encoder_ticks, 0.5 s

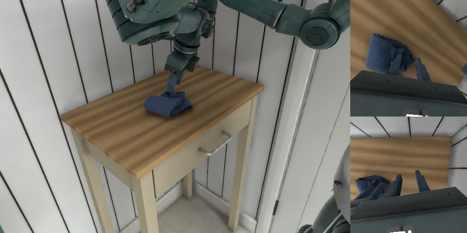R joints 35 12 -18 77 22 -85 -2, 600 -193 912, 36 11 -92, 30 -95 0, 36. L joints 62 -7 -90 53 45 -70 91, 542 -75 857, 36 3 -93, 35 -93 11, 36. Torso joints 495. Base. Camera 8 390 1192, 64 -55 -54, -67 -74 -3
2448,2182,1843,2925,2293,1076,2020,36,2757,1967,1022,2655,2555,1255,3087,36,495,0,0,2048

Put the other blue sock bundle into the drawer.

2448,2182,1843,2925,2294,1076,2020,36,2773,2208,1079,2939,2654,1250,3065,66,494,0,0,2048
